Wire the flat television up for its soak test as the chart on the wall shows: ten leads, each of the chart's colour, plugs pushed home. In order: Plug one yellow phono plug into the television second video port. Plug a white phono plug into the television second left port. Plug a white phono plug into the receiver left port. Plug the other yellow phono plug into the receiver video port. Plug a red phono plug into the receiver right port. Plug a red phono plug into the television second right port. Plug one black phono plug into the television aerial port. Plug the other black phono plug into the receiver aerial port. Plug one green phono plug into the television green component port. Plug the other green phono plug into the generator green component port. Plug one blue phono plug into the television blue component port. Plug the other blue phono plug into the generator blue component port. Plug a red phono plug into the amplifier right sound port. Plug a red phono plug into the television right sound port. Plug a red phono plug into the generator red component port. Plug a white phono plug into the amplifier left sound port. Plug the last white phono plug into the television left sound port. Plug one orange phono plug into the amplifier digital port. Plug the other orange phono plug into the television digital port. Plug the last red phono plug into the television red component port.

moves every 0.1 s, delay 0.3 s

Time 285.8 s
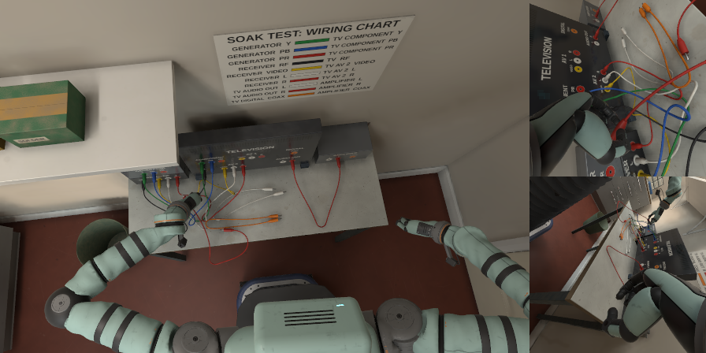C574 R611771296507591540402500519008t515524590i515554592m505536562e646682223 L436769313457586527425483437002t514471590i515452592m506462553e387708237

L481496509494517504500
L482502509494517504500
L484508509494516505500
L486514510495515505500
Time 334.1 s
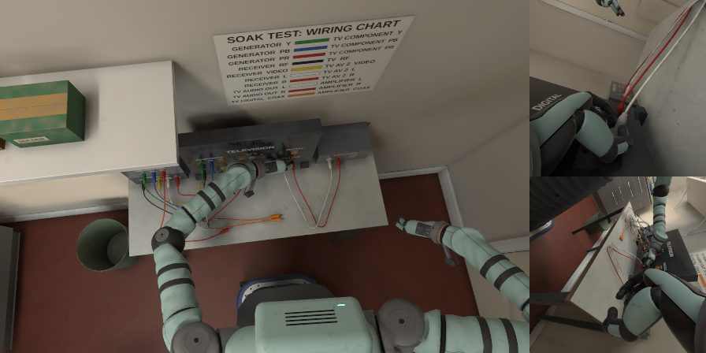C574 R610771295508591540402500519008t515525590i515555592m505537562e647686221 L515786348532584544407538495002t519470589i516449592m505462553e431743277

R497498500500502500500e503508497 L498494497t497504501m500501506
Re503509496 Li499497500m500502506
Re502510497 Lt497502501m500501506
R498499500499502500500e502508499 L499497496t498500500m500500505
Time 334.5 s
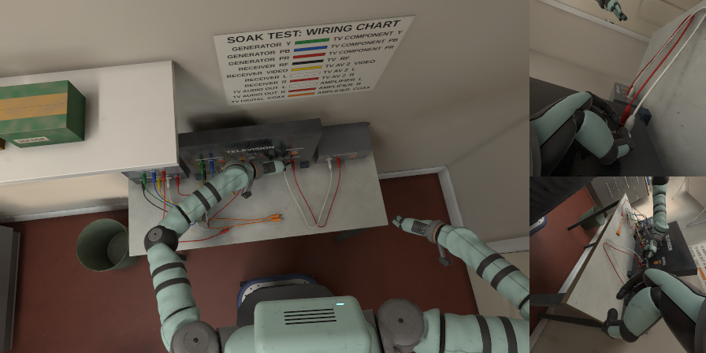C574 R608771297510592539403499525010t514523590i514555592m505537562e647686221 L513782347532584545407538495007t518474589i515447591m505463554e428740277

R491500504499508500500 L494489485500498502500t499497499i500503499m500499502e485477502
R483501508499513501500 L488483475499497504500t499500500i499500500m500499502e476457502
R478501507499512501500 L482486475498497503500t500498500i500502500e477459498
R477501505499509502500 L480491480498497503500t500501501i500500501m500500501e482469495
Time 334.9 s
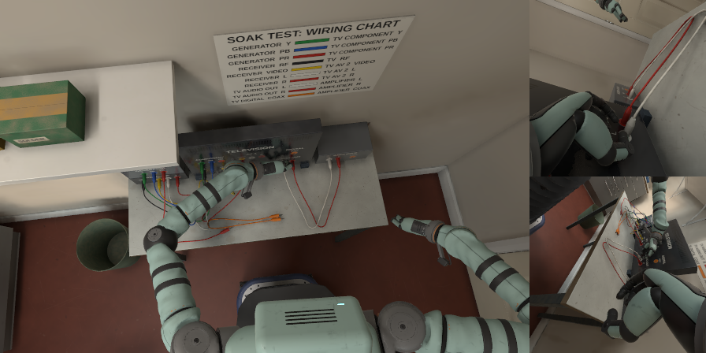C574 R608771297511592538404499529010t514523590i514556592m505537562e648690219 L513781345531584545407537495009t515476590i515445591m505464561e427740277

R478501505499509502500 L480493483498497504500
R477501507499509501500 L478494482499496504500
R467503510500511501500 L470496476499496504500
R455504512500512502500 L461497471498497504500
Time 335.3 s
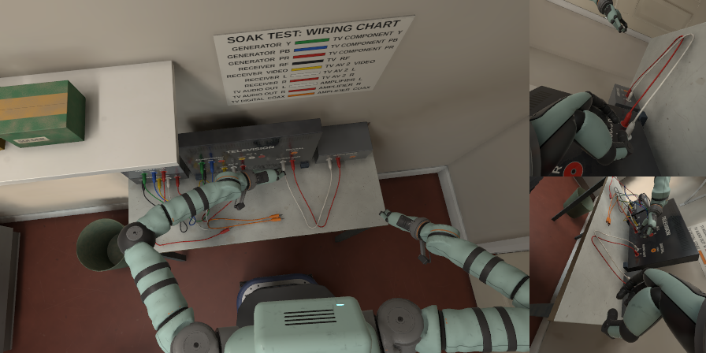C574 R598773300515593533410498544010t514523590i514556592m505537562e648687229 L505776336524586545406532489007t515475590i515446592m505463562e417722276

R448503513500511502500 L457499470498498503500
R448504513500510501500 L457499470499498502500
R449505512500510501500 L457499469499497503500
R449505510500510502500 L458499468498497503500
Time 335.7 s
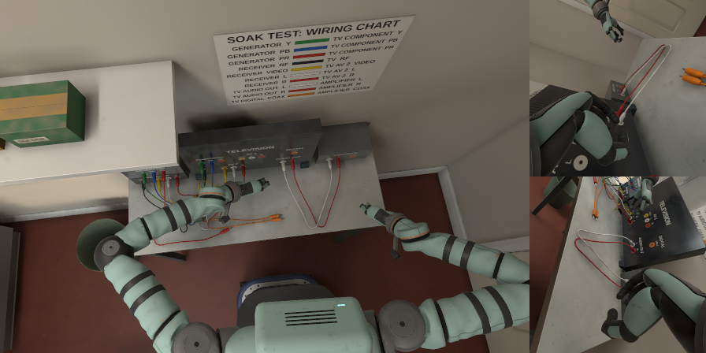C574 R582775305518594530418497558010t514523590i514556592m505537562e647692245 L490774326516588545405526483008t515475591i515446592m505463562e405718267

R449505510500510502500 L459499468498498503500
R449505509499510501500 L458499469498498503500
R449505505499510501500 L458498470498497503500
R449504502499511501500e445519539 L458497470499497504500
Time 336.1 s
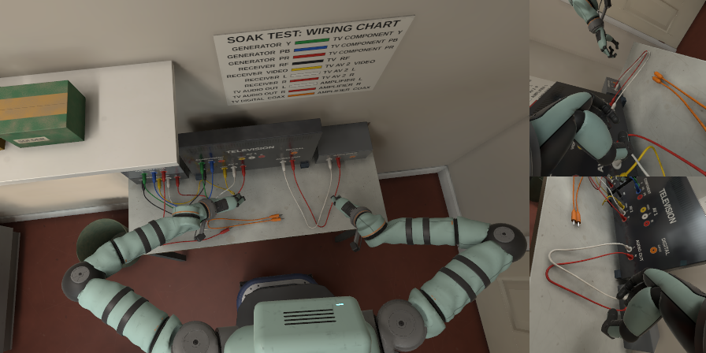C574 R560778311520594526428496569010t514523590i514556592m505537562e636701272 L471775313511589544405522479008t515475591i515446592m505463562e393711250

R449502497499511501500e441515533 L459496469499497504500
R448500492500511502500e439514526 L459496469498497503500
R449499489500511502500e439511520 L458496470498497503500
R451498489499510502500e439508513 L458496471499497503500
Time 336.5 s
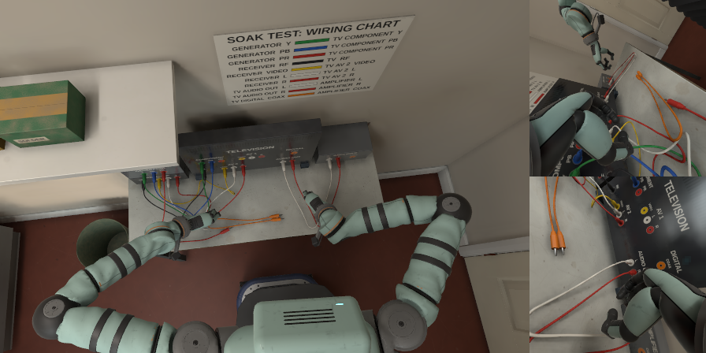C574 R537781314522595521440497580010t514523590i514556592m505537562e614710292 L451774300504590543405517474008t515475591i515446592m505463562e386701232

R452498489499510502500 L458495471499497503500
R453499488499510502500 L459495472499497504500
R452500488499511502500 L461496473499496505500
R452501489499513502500 L463496474498495505500
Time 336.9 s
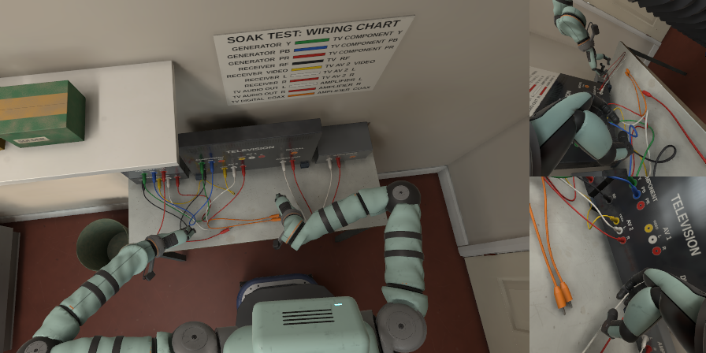C574 R514781309523596516455497589010t514523590i514556592m505537562e586715302 L432773287498591541405512470008t515475591i515446592m505463562e386692213

R455505491499515502500 L470496479498495505500
R461511493498516503500 L479497485498495505500e506496484
R470514496498516503500 L490498492498497504500e502500491
R478515499499515503500 L498498497e500501498
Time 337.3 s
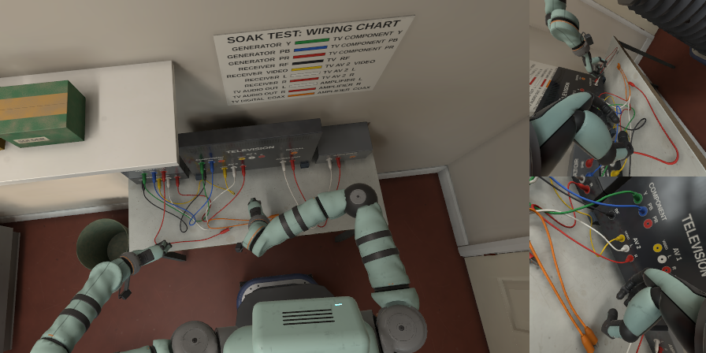C574 R492782305524597509473498596010t514523590i514556592m505537562e560717301 L415771276489591539407505463008t515475591i515446592m505463562e390685198

R486513500500511503500 Le499500502
R492509500500508502500
R497504500500505501500
R500501500500501501500
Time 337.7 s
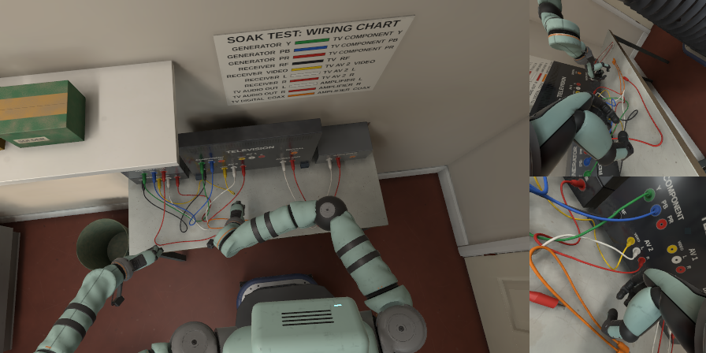C574 R479789303522597501496500600010t514523590i514556592m505537562e542722293 L411771273484592537408500460008t515475591i515446592m505463562e392683193

hold
hold
hold
hold
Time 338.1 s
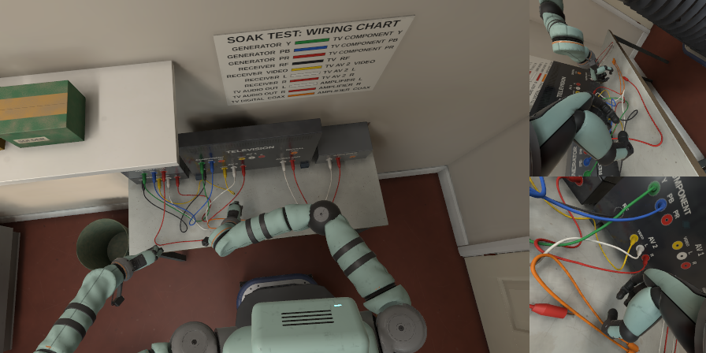C574 R477791303521598500502500600010t514523590i514556592m505537562e538724291 L411771273484592537408500460008t515475591i515446592m505463562e391683194

R502498499 L502498499
R503498499 L503498500
hold
hold
hold
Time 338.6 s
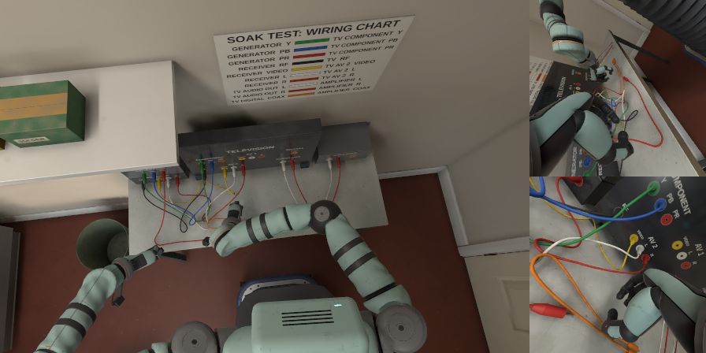C574 R477791303521598500502500600010t514523590i514556592m505537562e539724291 L411771273484592537408500460008t515475591i515446592m505463562e391683194

R498506499
R495514499
R495517499
R497518498
R499516499e498517493
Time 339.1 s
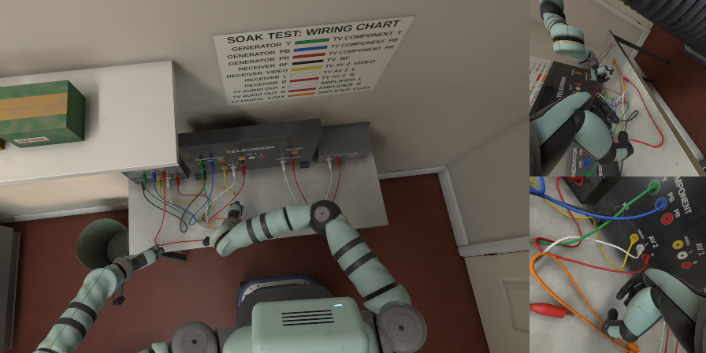C574 R477792303521598499502500600010t514523590i514556592m505537562e538725291 L411771273484592537408500460008t515475591i515446592m505463562e391683194

R500513499e501520494
R501506499e501513496
R502501499
Rt500505500i500495500
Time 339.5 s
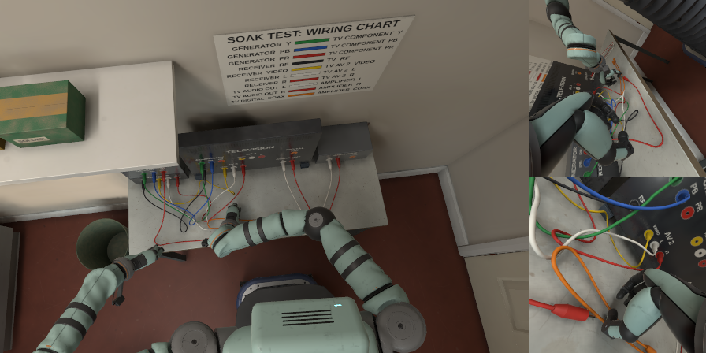C574 R475801303521598499502500600010t514523590i514556592m505537562e536732288 L411771273484592537408500460008t515475591i515446592m505463562e391683194

hold
hold
Ri500496501
Ri500496501
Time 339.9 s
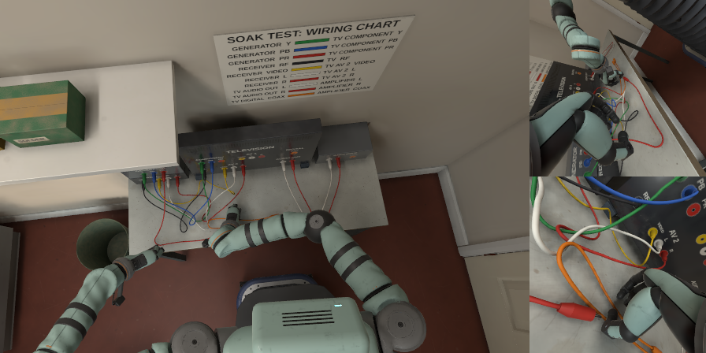C574 R475802303521598500502500600010t514523590i515555591m505537562e537735287 L411771273484592537408500460008t515475591i515446592m505463562e391683194

Ri500496501
Rt500502500i500496501
R501500499t500503500i500496501
Rt500504500i500496500
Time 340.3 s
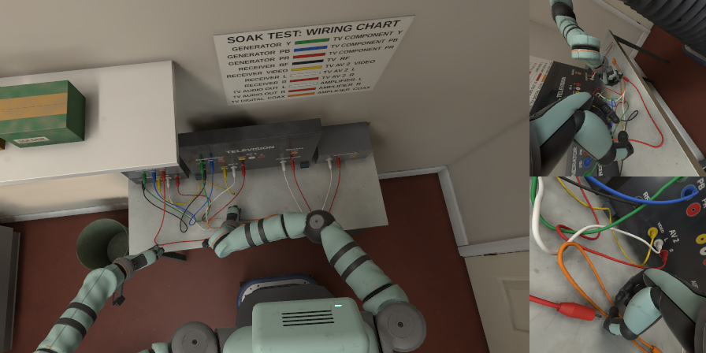C574 R475802303521598500502500600003t514527590i515550591m505537562e537735287 L411771273484592537408500460008t515475591i515446592m505463562e391683194

Rt500504500i500496500
Rt501504500i501496500
Rt501504500
Rt501504500i501496500
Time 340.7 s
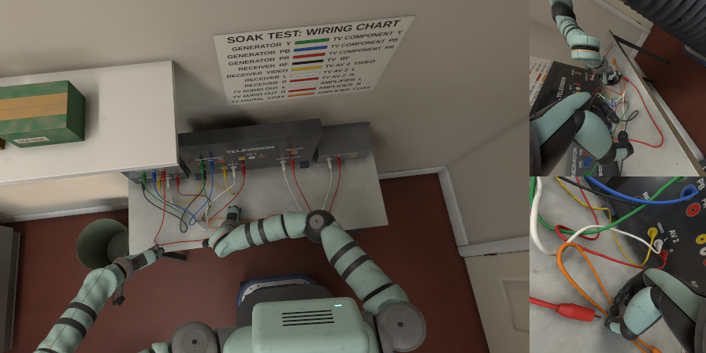C574 R475802303521598500502500600000t514530590i516545591m506537562e537735287 L411771273484592537408500460008t515475591i515446592m505463562e391683194

Rt500505500i500496499
Rt500501499i499499500
Rt501504498i500497498m500500499
Rt501505497i501496497m500500497
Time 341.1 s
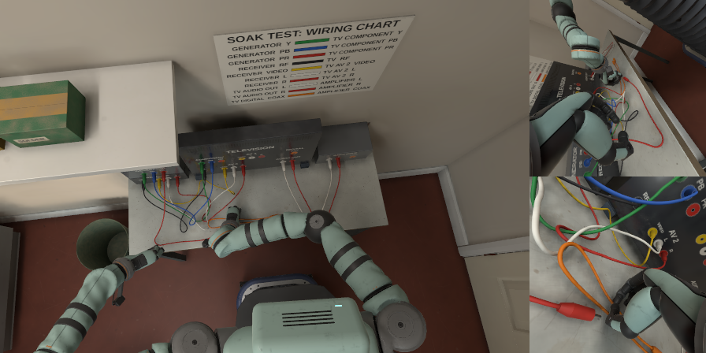C574 R475802303521598500502500600000t514532591i517543592m505537562e537735287 L411771273484592537408500460008t515475591i515446592m505463562e391683194

Ri501496498
R502496500m500500497
R502489501500498500500m500500497
R501488503500494500500t501504498
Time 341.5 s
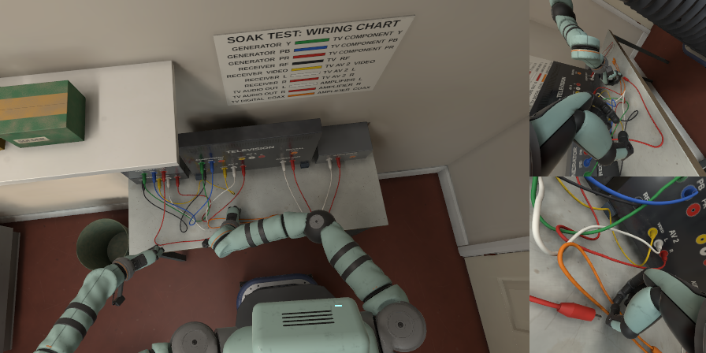C574 R475802303521598500502500600000t514532591i516543591m506537561e537735287 L411771273484592537408500460008t515475591i515446592m505463562e391683194

R501494505500491500500i500497499m500500497
R502500507500489500500m500500499
R502502508500488500500t500503498
R501503507500489500500
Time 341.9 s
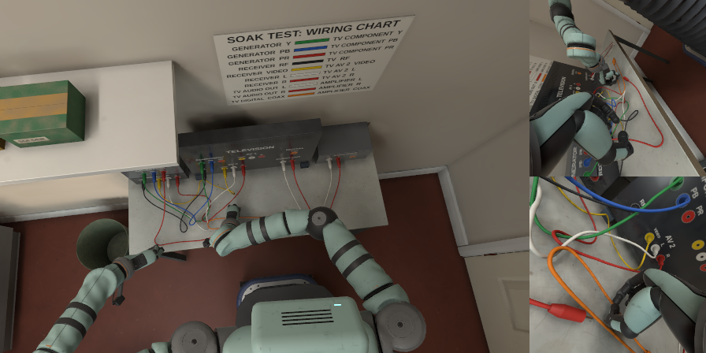C574 R475799304521598501496500600000t514532591i516543592m506537557e538733288 L411771273484592537408500460008t515475591i515446592m505463562e391683194

R501502505500490500500
R501500503500493500500t500503499i500499499m500500501
Rt500498499i499505500m500500502
Rt500493500i498511500
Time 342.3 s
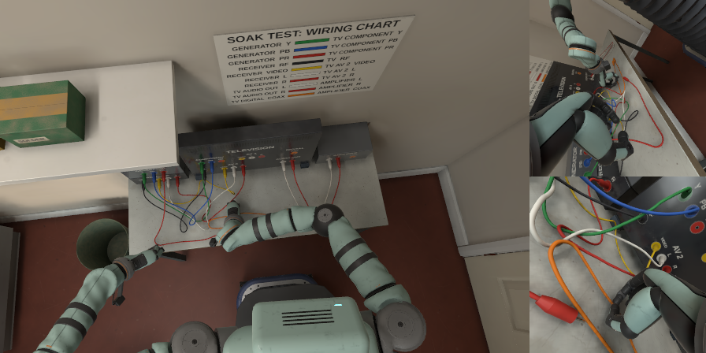C574 R475801308521598504479500598000t514531591i516543592m506537556e542733291 L411771273484592537408500460008t515475591i515446592m505463562e391683194

R501499499t500491501i498513500m500500502
Rt500492501m500500502
Rt500496500m500500504
hold
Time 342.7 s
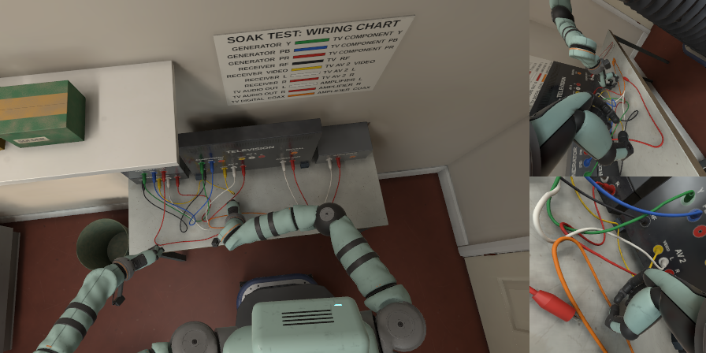C574 R475801309520598505474500597002t514528591i515549592m506537558e544733291 L411771273484592537408500460008t515475591i515446592m505463562e391683194

hold
R501494499t500502499i500498499
R501486499t501505498i501496498m500500498
R501479499t500501500i500499500m499500500
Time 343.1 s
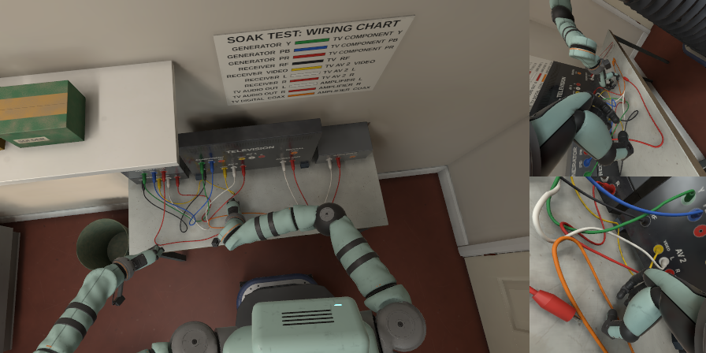C574 R475801309520598505474500597011t514523591i514556592m506537562e544734291 L411771273484592537408500460008t515475591i515446592m505463562e391683194

R502475500t500502499i500498499m500500499
R502475500t500502500i500498500m500500497
R501479499t500503499m500500497
R501485499t500498501i500501501m500500502
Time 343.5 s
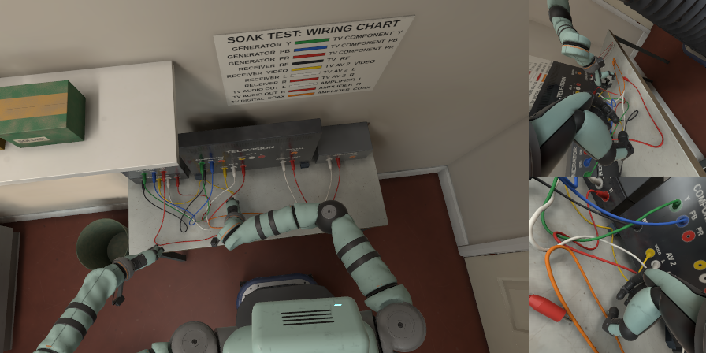C574 R475795309520598505474500597007t514525590i515554591m505537561e544731292 L411771273484592537408500460008t515475591i515446592m505463562e391683194

Rm500500502
Rt500497501
Rm500500501
R501498499
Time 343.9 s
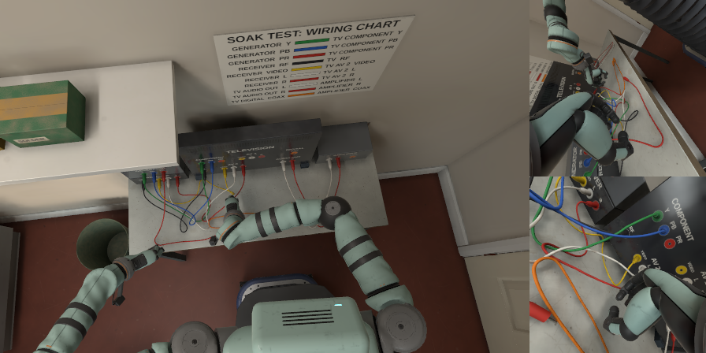C574 R476787309520598505474500597006t514526590i515553591m505536560e545726294 L411771273484592537408500460008t515475591i515446592m505463562e391683194

R506498499500502500500
R515497499501504498500m500500501
R525497499501507496500
R532498499500510494500e509490506
R534499498500512493500
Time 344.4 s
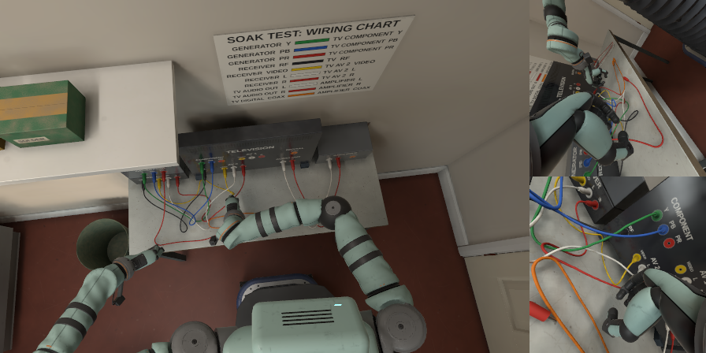C574 R476787309520598505476500597008t514524591i515554591m505536562e546726295 L411771273484592537408500460008t515475591i515446592m505463562e391683194

R534499499500514492500
R534500499501514492500
R534503498501513493500
R531505499500511494500
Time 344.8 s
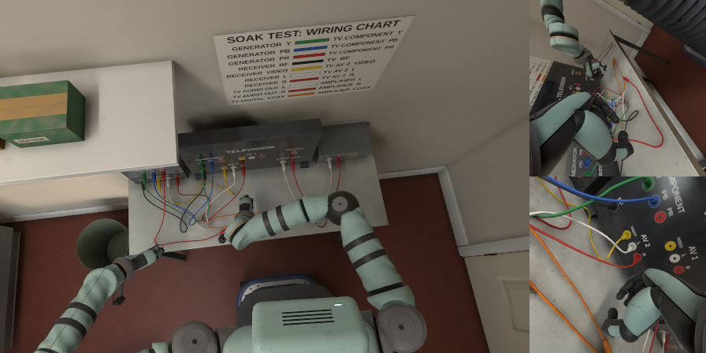C574 R489787308528596502489501599008t514524591i515554591m505536562e550722297 L411771273484592537408500460008t515475591i515446592m505463562e392683194

R526505499500508495500
R517503499500505497500
R508501499
hold
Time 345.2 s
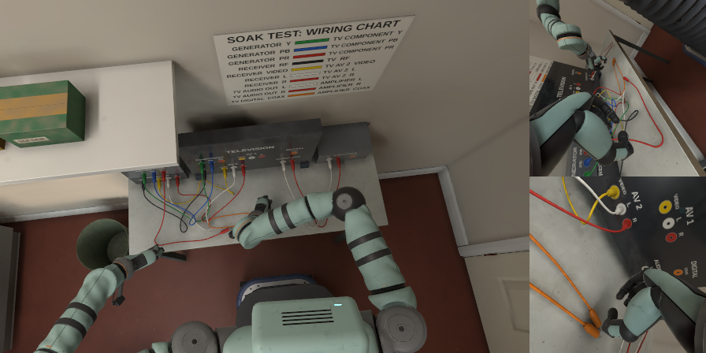C574 R504789308538593497508500600009t514524591i515554591m505536562e553718299 L411771273484592537408500460008t515475591i515446592m505463562e392683194

hold
R501508499500501499500
R501518499e498519496
R501520500500501500500e500522496
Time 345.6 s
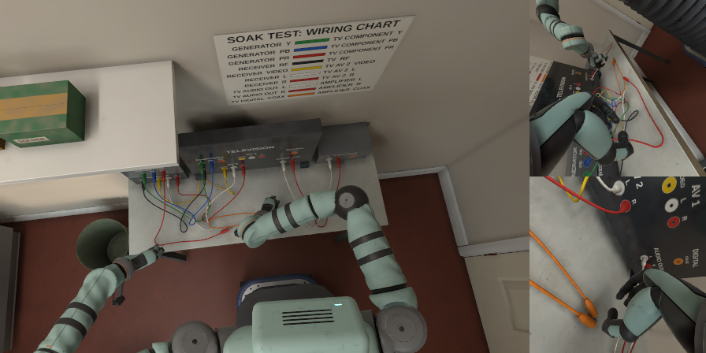C574 R508790308540592495513500599009t514524591i515554591m505536562e554717299 L411771273484592537408500460008t515475591i515446592m505463562e392683194

R502518502
R503511507
R503502511500500500500
R503498512
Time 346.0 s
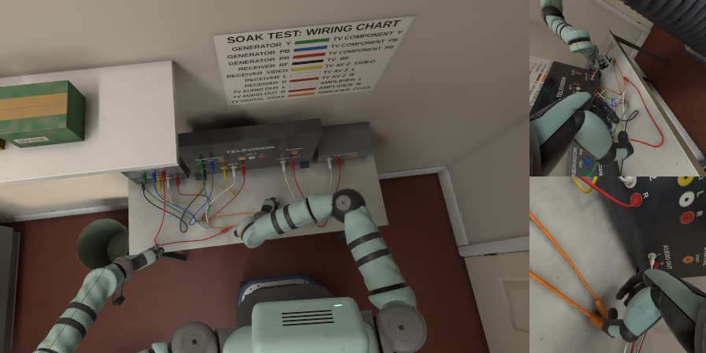C574 R508797308541591494514500599009t514524591i515554591m505536562e553723298 L411771273484592537408500460008t515475591i515446592m505463562e391683194

R503495511
R502485507
R501476502
R501475499
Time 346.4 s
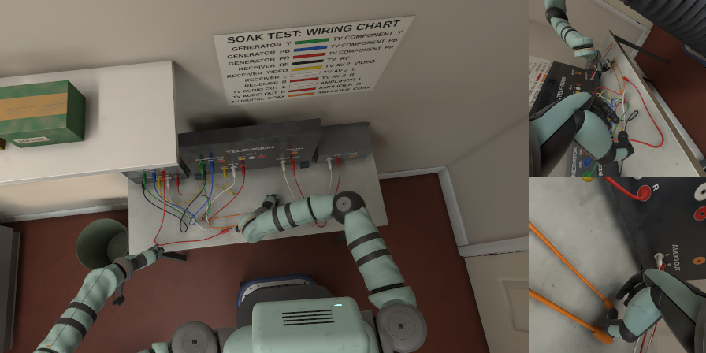C574 R509800312541591494515500599009t514524591i515554591m505536562e555726298 L411771273484592537408500460008t515475591i515446592m505463562e391683194

R500479499
R500487499
R501494500
hold
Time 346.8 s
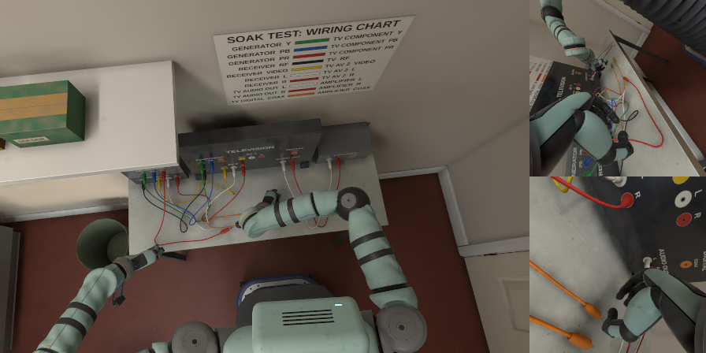C574 R509792314541591494514500599009t514524591i515554591m505536562e556720299 L411771273484592537408500460008t515475591i515446592m505463562e391683194

hold
R501503497500496500500
R500507495500492500500
R499510494500490501500
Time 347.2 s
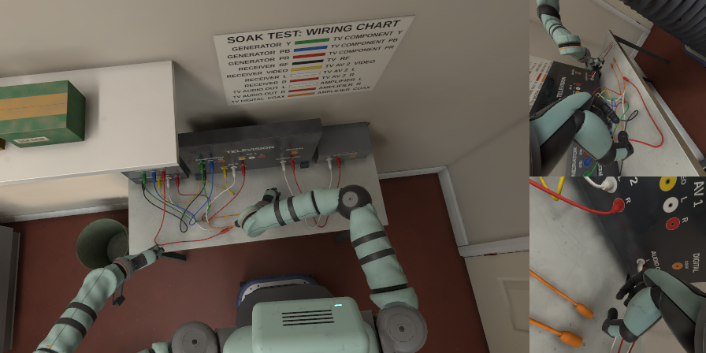C574 R509789314541591494515500599009t514524591i515554591m505536562e556717300 L411771273484592537408500460008t515475591i515446592m505463562e391683194

R499513493500488501500e508518500
R500515493501487501500e508520499
R500516495501489501500
R500513500500494500500
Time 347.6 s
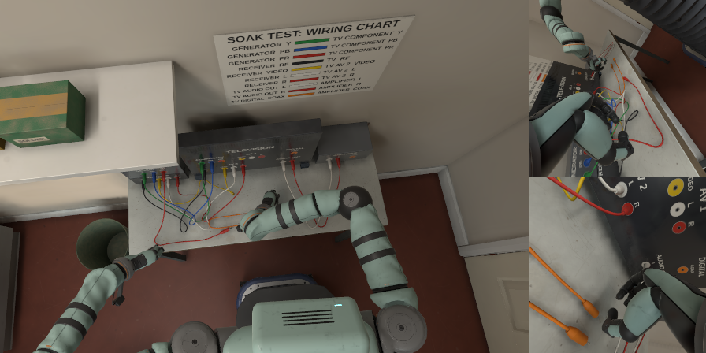C574 R509793313541591499502500600009t514524591i515554591m505536562e559723300 L411771273484592537408500460008t515475591i515446592m505463562e391683194

R500510505
R500508507
R500506506
R501503503
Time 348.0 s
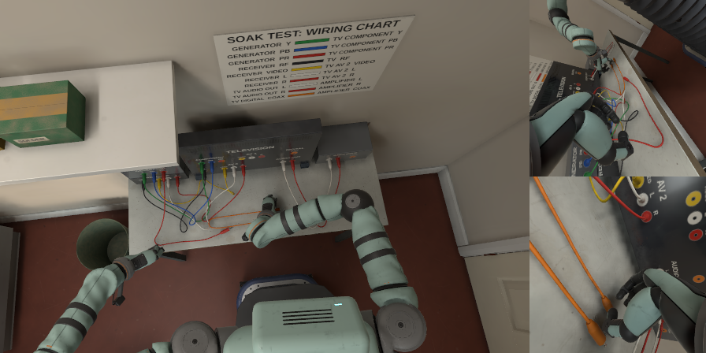C574 R508799312540591504489500599009t514524591i515554591m505536562e560728299 L411771273484592537408500460008t515475591i515446592m505463562e392683194

hold
hold
Rt501503500i500498501
Rt500505500i500496501
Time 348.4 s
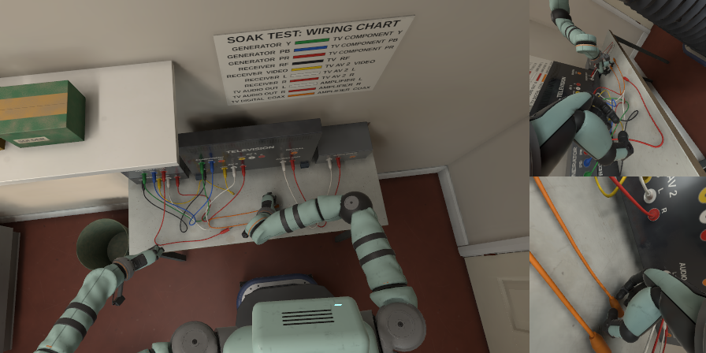C574 R508802314541591505489500599008t514524590i515554591m505536562e560730298 L411771273484592537408500460008t515475591i515446592m505463562e392683194

hold
Rt500503500i500496500
Ri500496500
Rt500497500i500498500
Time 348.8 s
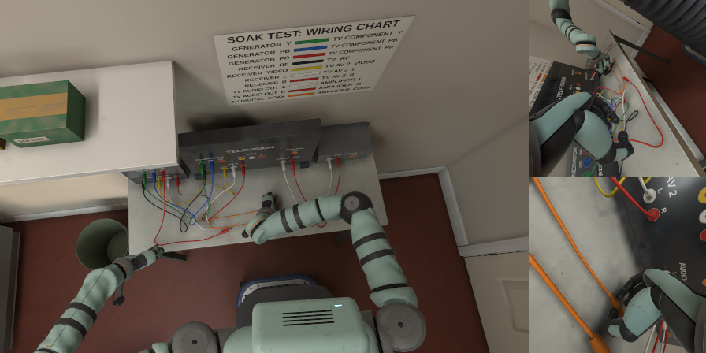C574 R508802315540591505489500599005t514527590i515552591m505536562e561730298 L411771273484592537408500460008t515475591i515446592m505463562e391683194

Rt500500499i500498499m500500499
Rt501503498i501496498m500500497
R501499498t501507497i501493497
R501491498m500500497
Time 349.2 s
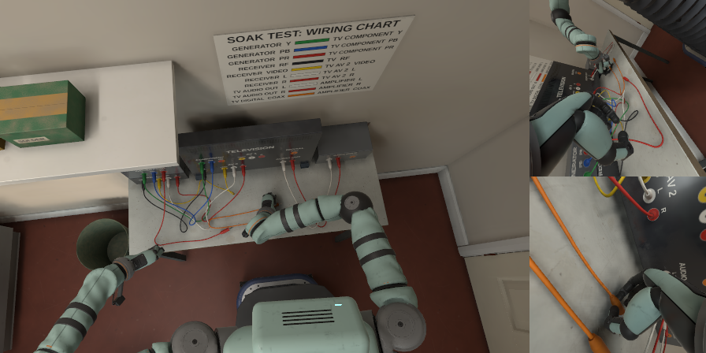C574 R508802315540591505489500599003t514527590i515550591m505536562e561730298 L411771273484592537408500460008t515475591i515446592m505463562e391683194

R501483498i501494498m500500497
R501481499t501503500i501496499
R501482499t500502500i500497499m500500497
R501488499
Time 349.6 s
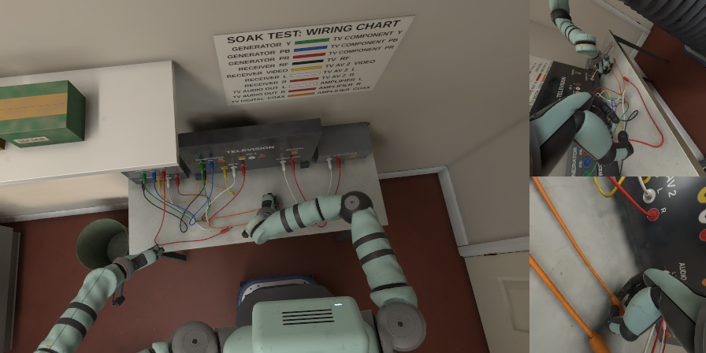C574 R508801314540591505489500599001t514529589i515549591m505536560e561729299 L411771273484592537408500460008t515475591i515446592m505463562e392683194

Rm500500497
R501498500
hold
R501497499
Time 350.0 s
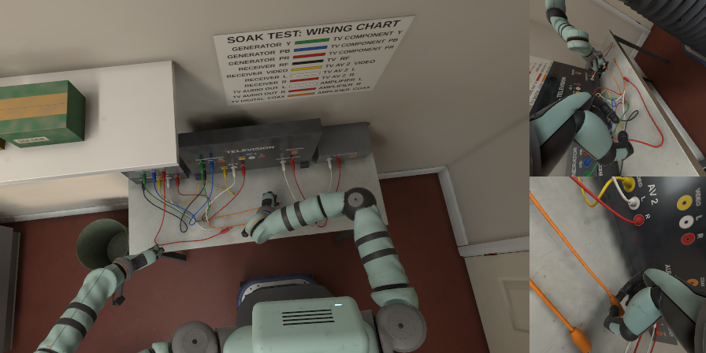C574 R508794314540591504489500599002t515528590i515549591m506537556e561725300 L411771273484592537408500460008t515475591i515446592m505463562e392683194

R501487499
R502476500500498500500
R506473501500493500500
R511474503500488500500
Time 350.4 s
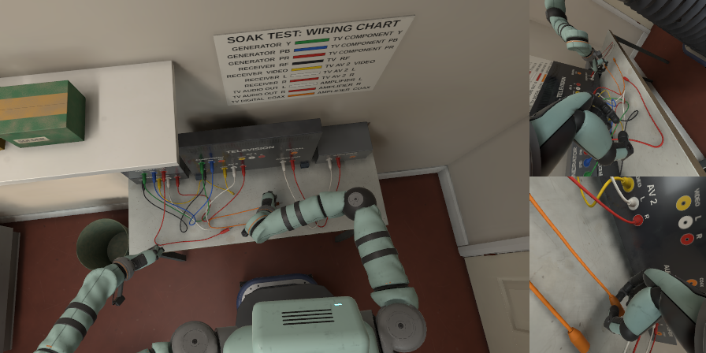C574 R508794314540591504489500599002t514528590i515549591m506537554e561724300 L411771273484592537408500460008t515475591i515446592m505463562e392683194

R515481504500485500500m500501500
R518488505500483500500t501504498i501496497m500501499
R522493508499482500500i501495497
R526495509499482501500t500506498i501494497
